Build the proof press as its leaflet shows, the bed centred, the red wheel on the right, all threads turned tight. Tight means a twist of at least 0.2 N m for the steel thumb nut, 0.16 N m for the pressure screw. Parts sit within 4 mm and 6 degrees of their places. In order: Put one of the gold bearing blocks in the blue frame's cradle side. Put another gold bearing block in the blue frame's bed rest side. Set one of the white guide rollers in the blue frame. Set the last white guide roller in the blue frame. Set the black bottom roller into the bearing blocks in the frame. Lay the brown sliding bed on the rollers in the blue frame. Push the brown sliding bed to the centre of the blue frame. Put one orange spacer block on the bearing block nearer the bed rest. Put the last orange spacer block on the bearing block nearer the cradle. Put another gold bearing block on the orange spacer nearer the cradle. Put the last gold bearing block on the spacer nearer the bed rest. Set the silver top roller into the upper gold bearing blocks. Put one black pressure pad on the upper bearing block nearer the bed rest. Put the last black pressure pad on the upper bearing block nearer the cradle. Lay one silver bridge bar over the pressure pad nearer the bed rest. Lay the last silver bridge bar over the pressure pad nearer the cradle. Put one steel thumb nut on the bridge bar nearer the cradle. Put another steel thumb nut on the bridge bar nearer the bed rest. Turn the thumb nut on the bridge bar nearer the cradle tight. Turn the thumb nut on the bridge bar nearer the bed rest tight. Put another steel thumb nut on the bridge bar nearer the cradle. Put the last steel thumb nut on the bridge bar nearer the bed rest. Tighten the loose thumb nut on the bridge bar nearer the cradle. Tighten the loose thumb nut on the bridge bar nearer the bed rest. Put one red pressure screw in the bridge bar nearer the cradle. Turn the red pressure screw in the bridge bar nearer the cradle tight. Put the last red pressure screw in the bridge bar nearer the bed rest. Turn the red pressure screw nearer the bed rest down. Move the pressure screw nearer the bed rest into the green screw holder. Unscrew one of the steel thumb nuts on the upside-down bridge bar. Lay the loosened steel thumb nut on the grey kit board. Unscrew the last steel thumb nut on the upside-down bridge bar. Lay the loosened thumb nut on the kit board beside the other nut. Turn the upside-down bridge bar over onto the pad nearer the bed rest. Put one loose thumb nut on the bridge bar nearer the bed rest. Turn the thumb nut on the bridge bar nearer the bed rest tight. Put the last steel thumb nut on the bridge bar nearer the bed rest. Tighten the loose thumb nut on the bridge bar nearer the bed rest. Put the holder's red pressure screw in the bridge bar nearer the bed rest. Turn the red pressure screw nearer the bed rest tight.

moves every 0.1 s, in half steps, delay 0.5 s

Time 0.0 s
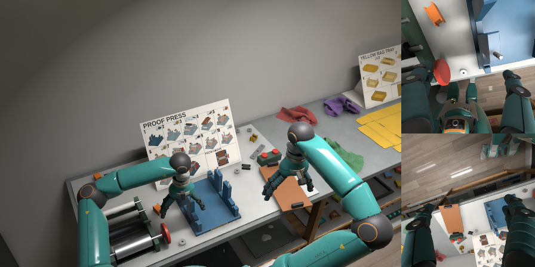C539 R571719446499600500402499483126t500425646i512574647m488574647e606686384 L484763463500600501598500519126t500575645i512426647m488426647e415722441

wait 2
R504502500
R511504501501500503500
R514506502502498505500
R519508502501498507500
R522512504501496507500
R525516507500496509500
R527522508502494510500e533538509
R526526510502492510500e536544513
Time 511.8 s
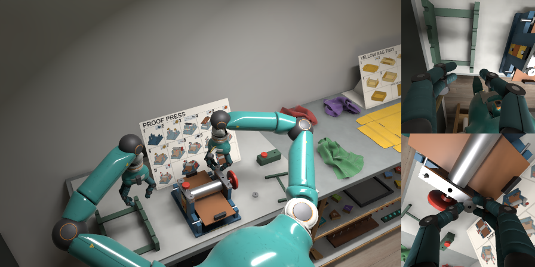C539 R519756511500600500415500553013t500485644i512516646m488515646e593708511 L448740457500600499589501545042t500530645i512471647m488471647e413708397

R496498500501616503500
R496498500501614503500
R497498501499614502500t500524488m500478490e500484491
R497500501499614502500
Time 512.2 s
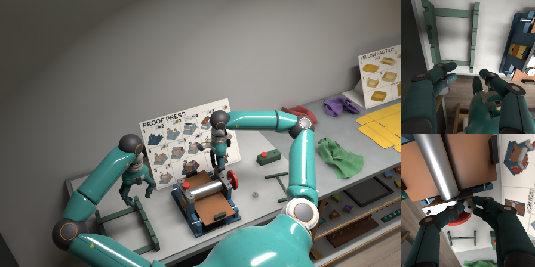C539 R518756511500600500485500599013t500485644i512515646m488515646e593705509 L448740457500600499589501545042t500530645i512471647m488471647e413708397

R497500501499614502500e498482490
R497498501499614502500
R497500501500614500500
R499500502499614502500e498484490
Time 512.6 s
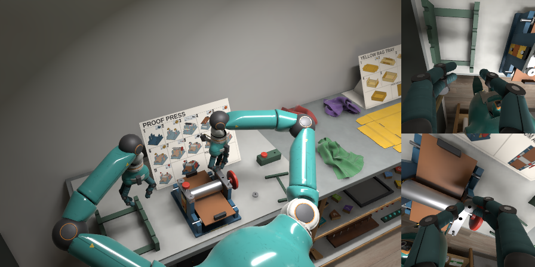C539 R518756511500600500574500567013t500485644i512516646m488515646e592701507 L448740457500600499589501545042t500530645i512471647m488471647e413708397

R499498502499616502500
R500498500499616502500
R500500500500614500500e500500500
R500500500500614500500
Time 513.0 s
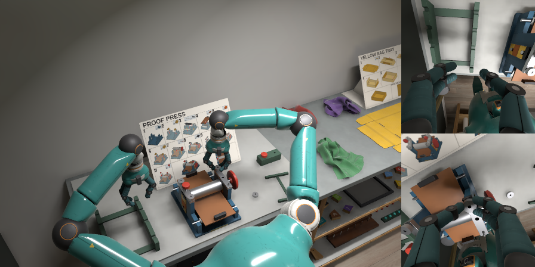C539 R517756511500600500600500498013t500485644i512516646m488515646e592698506 L448740457500600499589501545042t500530645i512471647m488471647e413708397

R500498500500614500500e501504503
R501498498502614501500
R501500498502614501500e504502502
R501498498501614503500
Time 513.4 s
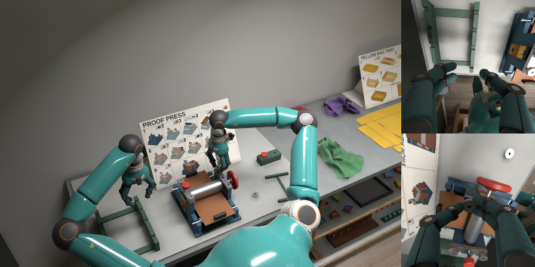C539 R518756512500600500562500422013t500485644i512515646m488515646e592695504 L448740457500600499589501545042t500530645i512471647m488471647e413708397

R501500498499614502500t500520491i500484493m500484493
R501500498500616500500t500507497i500495498m500495498
R499500497500608500500t500499500i500501500m500501500
R499500497500566500500t500498500i500502500m500502500
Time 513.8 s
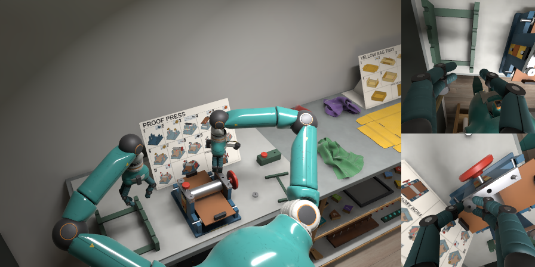C539 R518756512500600500481500402013t500484645i512515646m488514646e592696504 L448740457500600499589501545042t500530645i512471647m488471647e413708397

R501500498500514500500t500498500i500503500m500503500
R500498500500454500500t500497500i500505500m500504500e502502501
R499498502500406500500t500493500i500508501m500508501
R499498502500386500500
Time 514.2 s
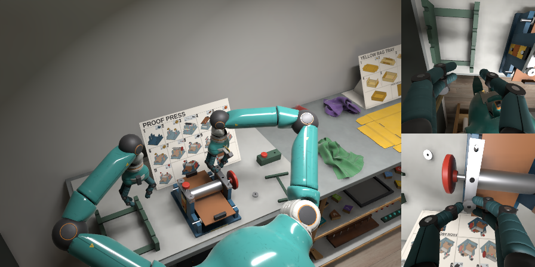C539 R518756512500600500413500451015t500483645i512516646m488515646e593695503 L448740457500600499589501545042t500530645i512471647m488471647e413708397

R499500502501384498500e498516510
R499500502501382498500
R497500501500382500500m500501500
R497500501500384500500e497512507
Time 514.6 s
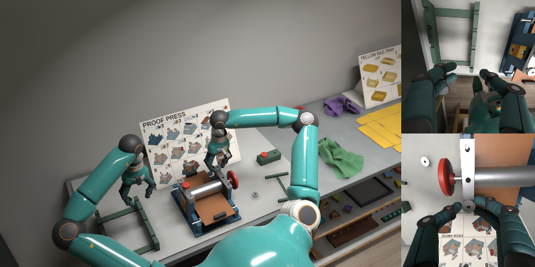C539 R518756511500600500416500446023t500479645i512519646m488519646e593694503 L448740457500600499589501545042t500530645i512471647m488471647e413708397

R497500501501382498500
R496500498501382498500
R499500497501382498500e497512507
R499500497501382498500
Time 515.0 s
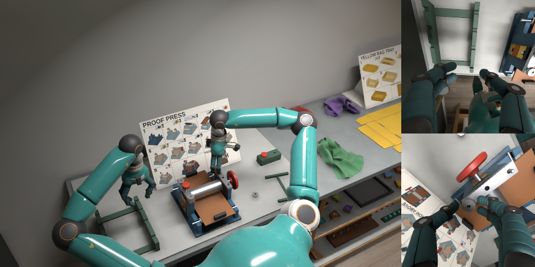C539 R518756512500600500490500401034t500474645i512525647m488524647e593698505 L448740457500600499589501545042t500530645i512471647m488471647e413708397

R499500497500382500500
R499500497498382499500e497514507
R501500498501384498500
R501500498501384498500
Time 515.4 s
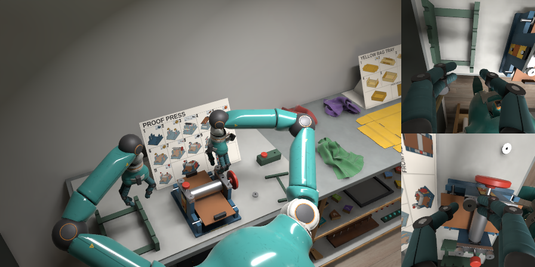C539 R517756512500600500571500430034t500474645i512525647m488525647e592701507 L448740457500600499589501545042t500530645i512471647m488471647e413708397

R501500498500382500500e502512505
R503500499500382500500
R503500499501382498500
R503500499501382498500e497512505
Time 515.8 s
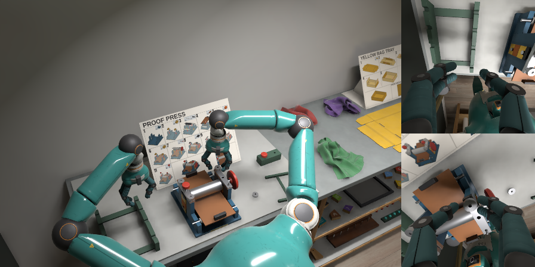C539 R517756511500600500599500512034t500474645i512525647m488525647e592704509 L448740457500600499589501545042t500530645i512471647m488471647e413708397

R502500501501384498500
R502500501500384500500
R502502501498382499500e500512504
R502502501499382497500
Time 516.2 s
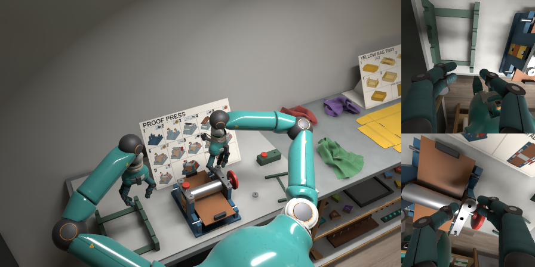C539 R518756511500600500553500585034t500474645i512525647m488525647e592707510 L448740457500600499589501545042t500530645i512471647m488471647e413708397

R502502501501382498500t500504500i500496500m500495500
R502502501501382498500t500511500i500489500m500489500e500512504
R501500503501390498500t500504500i500498500m500498500
R501498503500432500500t500508498i500493498m500493498
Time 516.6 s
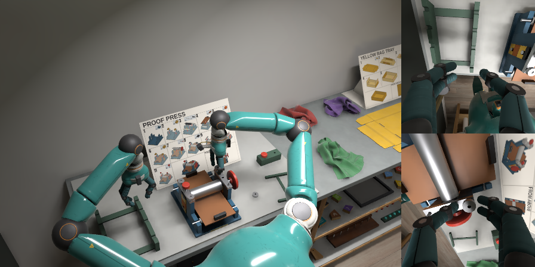C539 R518756511500600500457500590034t500474645i512525647m488525647e592711512 L448740457500600499589501545042t500530645i512471647m488471647e413708397

R500500500t500517493i500486495m500486495
Rt500527487i500478491m500477491
R500500500500500500500t500526486i500479491m500478490
Ri500480492m500479491
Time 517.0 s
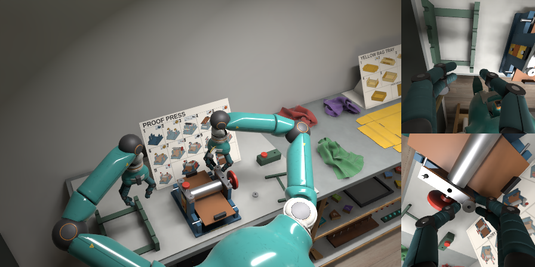C539 R518756511500600500406500534022t500480645i512519647m488519647e591713513 L448740457500600499589501545042t500530645i512471647m488471647e413708397

Rt500525487
R500498500500508500500
R498500499500550500500
R499500497500594500500e500486496
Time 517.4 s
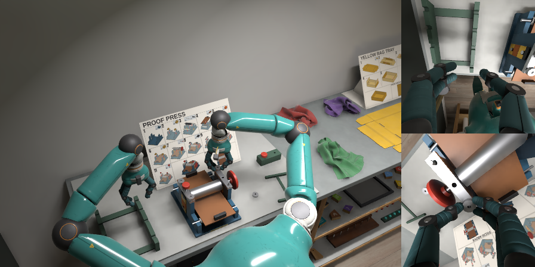C539 R518756511500600500401500515014t500484644i512515645m488515646e591714513 L448740457500600499589501545042t500530645i512471647m488471647e413708397

R499500497500614500500
R496500498499616502500
R496498498499618502500e501484494
R496500498499618502500t500524488i500482492m500480492
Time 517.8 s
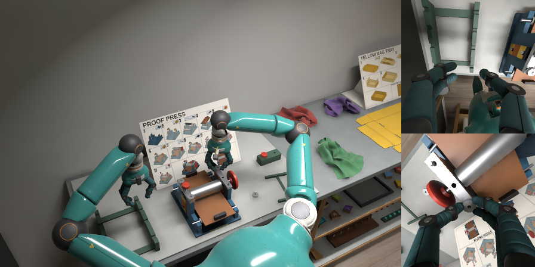C539 R518756511500600500402500522014t500484644i512515645m488515646e591714513 L448740457500600499589501545042t500530645i512471647m488471647e413708397

R496500498500618500500
R496500498500618500500e499484493
R496500500499618502500
R497498501499618502500
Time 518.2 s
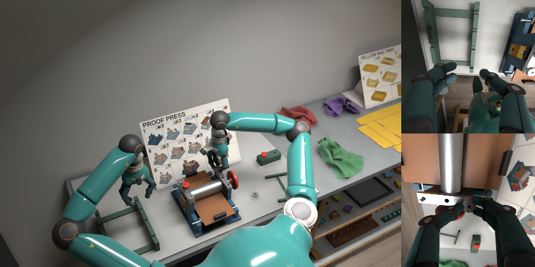C539 R518756511500600500452500588014t500484644i512515645m488515646e592712512 L448740457500600499589501545042t500530645i512471647m488471647e413708397

R497498501499618502500t500523489m500480492e501484494
R497500501500616500500
R497500501502616501500
R497500501501618503500t500522489i500483493m500481492e502484492
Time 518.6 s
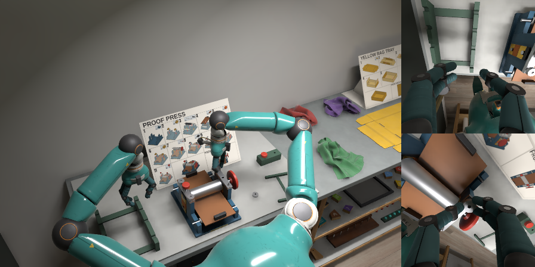C539 R518756511500600500539500592014t500484644i512515645m488516646e592709511 L448740457500600499589501545042t500530645i512471647m488471647e413708397

R499500502499618502500
R499498502499618502500
R499500502499618502500e501482489
R499500502501618503500
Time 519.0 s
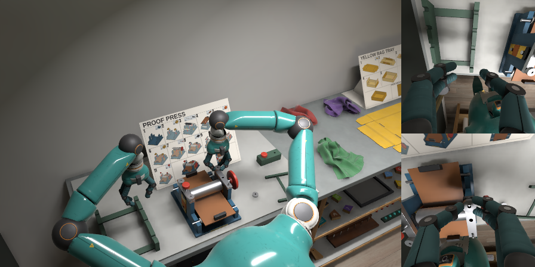C539 R517756511500600500596500528014t500484644i512515645m488515646e592706510 L448740457500600499589501545042t500530645i512471647m488471647e413708397

R500498500502618501500
R500500500500618500500
R500500500499616502500e502482490
R501498498499618502500
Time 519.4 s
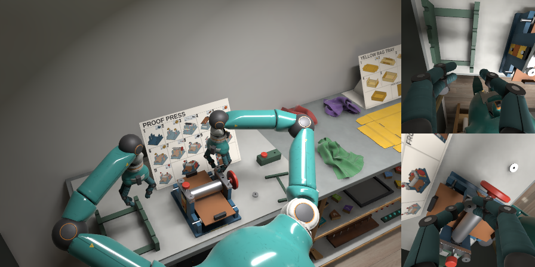C539 R517756512500600500581500442014t500484644i512515646m488515646e592703508 L448740457500600499589501545042t500530645i512471647m488471647e413708397

R501500498500618500500
R501500498500618500500t500516493i500487495m500486495
R501498498502618501500t500506498i500495499m500495499e500478487
R500500496502608501500t500499500i500501500m500501500
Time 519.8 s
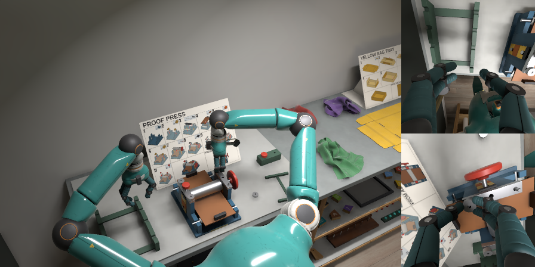C539 R518756512500600500505500400014t500484644i512515646m488515646e592700506 L448740457500600499589501545042t500530645i512471647m488471647e413708397

R499500497500568500500t500498500i500502500m500502500
R500500500498516499500t500498500i500504500m500503500
R500498500500454500500t500497499i500505500m500504500
R500498500500406500500t500494500i500508500m500508500
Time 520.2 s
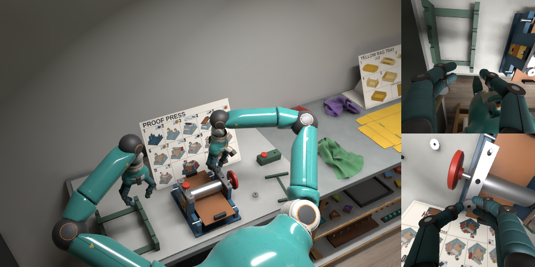C539 R518756512500600500425500433014t500484644i512515646m488515646e593696504 L448740457500600499589501545042t500530645i512471647m488471647e413708397

R499500502501386498500t500492500e498514508
R498500504501384498500t500495501i500504501
R497498501500382500500t500498501m500502500
R497500501500382500500e500514509
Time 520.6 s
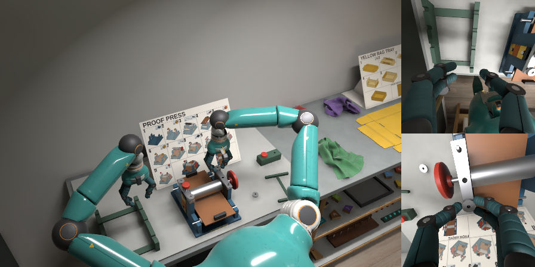C539 R518756511500600500407500462021t500480645i512518646m488518646e593694503 L448740457500600499589501545042t500530645i512471647m488471647e413708397

R499502502501382498500t500501500
R498500499501382498500
R498500499500382500500e497512507
R498500499500382500500
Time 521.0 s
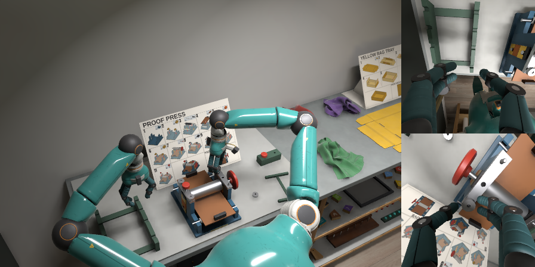C539 R518756512500600500468500405034t500473645i512524646m488525646e592697505 L448740457500600499589501545042t500530645i512471647m488471647e413708397

R499500497501384498500
R499502497501384498500e497512505
R499500497500382500500
R499498497500382500500
